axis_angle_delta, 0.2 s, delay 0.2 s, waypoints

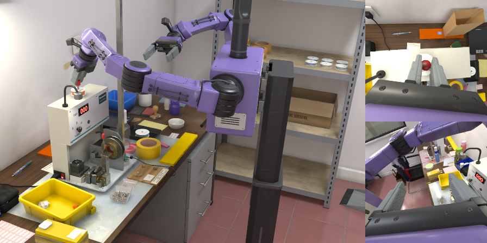R 363 -32 528, 26 92 -30, 95 -30 -10, 94. L 690 -3 411, 46 -19 -87, -39 -92 0, 21. Base. Camera -54 1572 1007, 17 -89 -41, -98 -20 4

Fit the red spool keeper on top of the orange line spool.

right position: 0.0 0.0 0.0
left position: 0.0 0.0 -0.8; gripper: 1.1
base: 0.0 0.0 0.1
